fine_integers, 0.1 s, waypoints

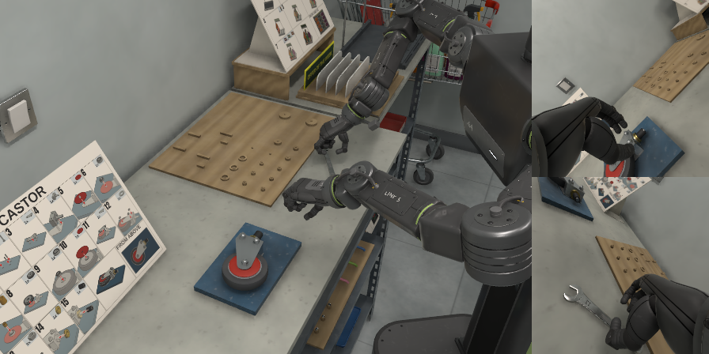R 365 -311 42, 0 0 -100, 100 -3 0, 14, tips 14 21 91, 14 58 91, 5 36 62, -8 34 56, -18 33 50. L 519 39 157, 22 -19 -96, -72 63 -29, 24, tips 13 -21 105, 20 -57 105, 5 -57 105, -8 -34 56, -17 -33 50. Base. Camera 709 924 938, -10 -79 -61, -99 13 0
36481,-31062,4209,22562,21849,-11,1366,1406,2096,9051,1413,5831,9135,541,3613,6181,-843,3363,5567,-1820,3314,4973,51870,3942,15708,-12354,27211,-4077,2383,1263,-2083,10457,1969,-5733,10541,535,-5720,10509,-797,-3390,5563,-1737,-3274,5007,0,0,0

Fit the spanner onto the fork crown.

36464,-30958,2712,22722,21683,12,1355,1450,2044,9028,1412,5832,9138,543,3614,6187,-843,3362,5573,-1804,3321,4971,51865,3922,15717,-12352,27211,-4076,2361,1216,-2139,10421,1968,-5752,10545,533,-5737,10515,-805,-3329,5530,-1807,-3275,4951,1,5,-3
